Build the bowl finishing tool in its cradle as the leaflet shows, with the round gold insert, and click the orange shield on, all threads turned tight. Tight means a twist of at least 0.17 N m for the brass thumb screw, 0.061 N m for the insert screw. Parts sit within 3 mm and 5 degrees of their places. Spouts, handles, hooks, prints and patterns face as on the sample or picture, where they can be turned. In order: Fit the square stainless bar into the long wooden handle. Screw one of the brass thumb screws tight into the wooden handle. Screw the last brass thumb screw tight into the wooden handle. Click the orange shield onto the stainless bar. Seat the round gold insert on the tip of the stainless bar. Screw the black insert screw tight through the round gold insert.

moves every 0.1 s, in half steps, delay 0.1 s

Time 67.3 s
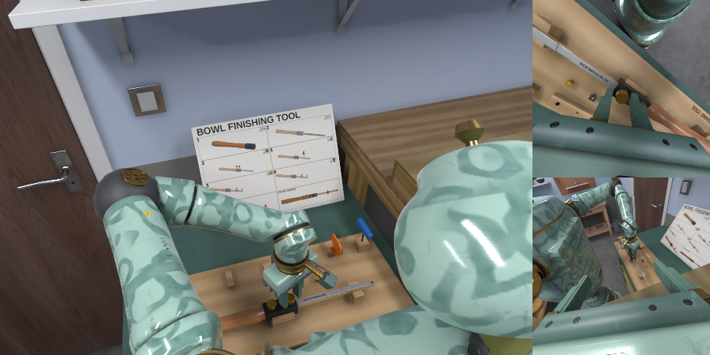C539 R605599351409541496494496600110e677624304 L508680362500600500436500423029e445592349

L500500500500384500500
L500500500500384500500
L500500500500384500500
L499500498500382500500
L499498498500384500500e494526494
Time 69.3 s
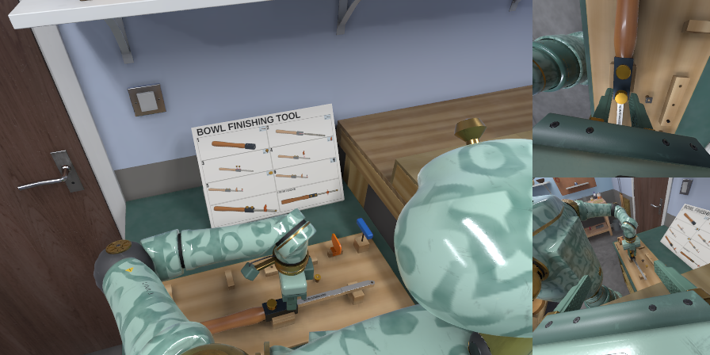C539 R605599351409541496494496600110e677624304 L508680362500600501486499599029e438622341

L500500500500500500471
hold
hold
hold
L500498500500508500500
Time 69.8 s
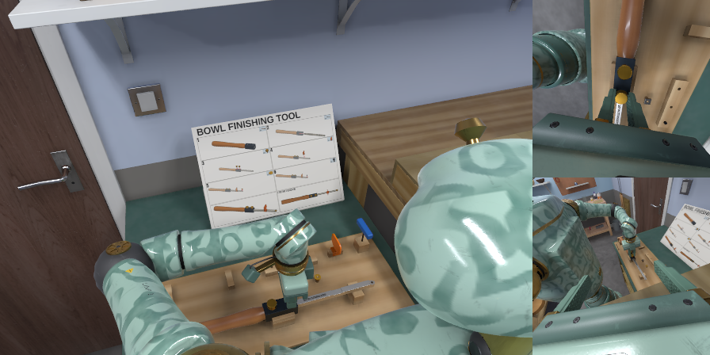C539 R605599351409541496494496600110e677624304 L508680362500600501486499599020e438622341

L500498500500548500500
L500498500500590500500
L499498498500612500500
L499498498500616500500
L499498498500616500500
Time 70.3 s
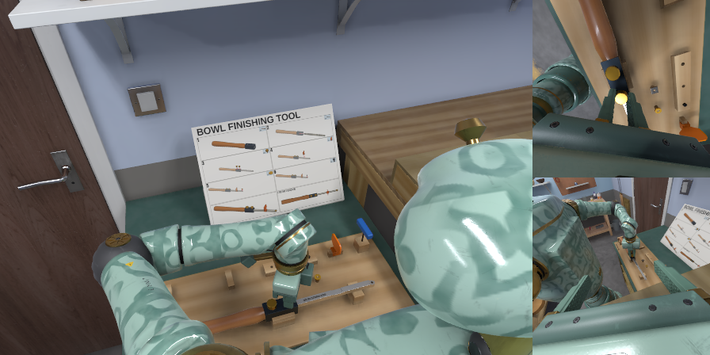C539 R605599351409541496494496600110e677624304 L508680362500600501547499588020e438616343

L499498498500616500500
L499498498500616500500
L499498498500616500500
L499498498500616500500e506462511
L499498498500616500500
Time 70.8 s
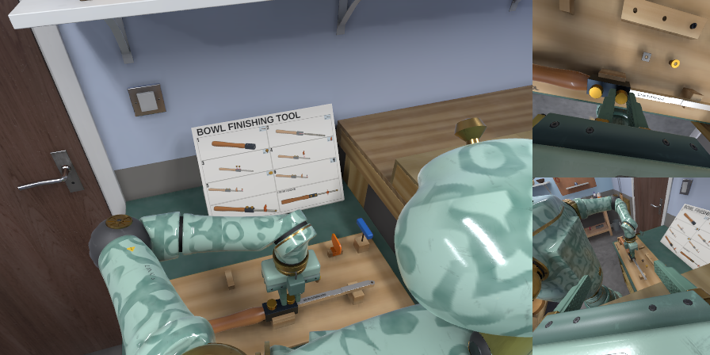C539 R605599351409541496494496600110e677624304 L508680362500600501600500503020e439607346

L499498498500616500500
L499498498500616500500
L499498498500616500500
L499498498500616500500
L499498498500616500500
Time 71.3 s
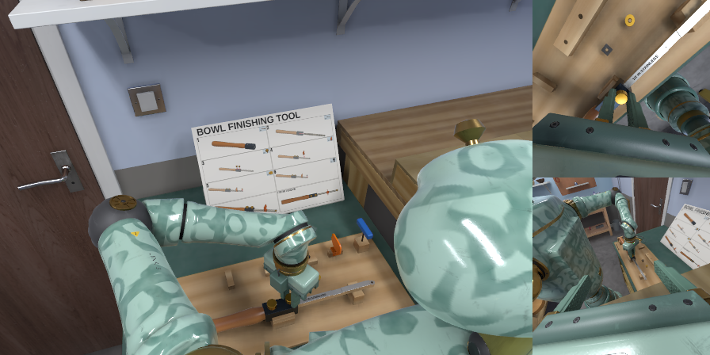C539 R605599351409541496494496600110e677624304 L508680362500600501562501421020e441601347

L499498498500616500500
L497498499500616500500e517464507
L498498501500616500500
L498498501500618500500
L500498500500618500500
